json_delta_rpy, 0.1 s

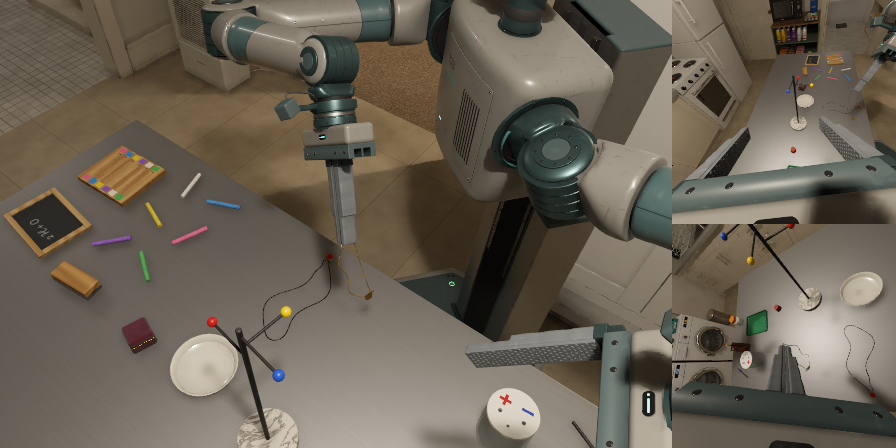R 386 215 278, 4 64 -76, 38 -72 -58, 0. L 368 579 448, 65 -41 -64, -56 -82 -5, 128. Camera 517 730 919, -14 -64 -76, -98 22 0

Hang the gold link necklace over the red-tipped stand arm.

{"right": {"position": {"x": 21.8, "y": 5.5, "z": 6.0}, "rotation": {"roll": 0.0, "pitch": -0.6, "yaw": 0.0}}}
